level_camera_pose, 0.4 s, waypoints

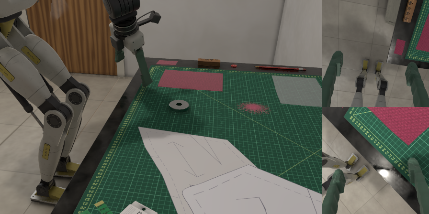R -86 369 897, 5 91 42, 66 29 -70, 124. L 66 171 1205, 0 100 0, -17 0 -99, 124. Camera 423, 0 49 87, 100 0 0
R479592474505591542566529430124 L517543551500600500483500401124

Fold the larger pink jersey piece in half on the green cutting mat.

R492589490496597525591514461124
